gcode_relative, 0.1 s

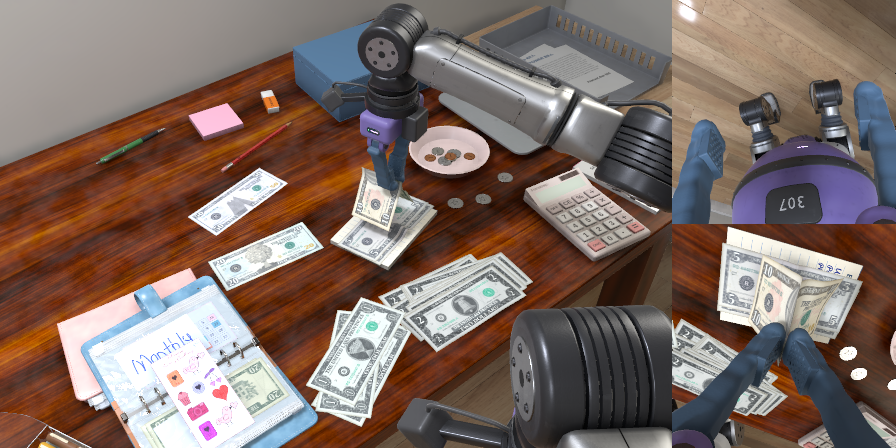R 581 -597 104, 0 0 -100, -46 -89 0, 1. L 441 -57 220, 0 0 -100, 0 -100 0, 100. Camera 528 159 725, 13 -72 -68, -99 -14 -4

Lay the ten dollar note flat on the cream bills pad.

T1 G91 G1 X0.4 Y-1.0 Z-14.9 A0.0 B0.0 C0.0 S0.0
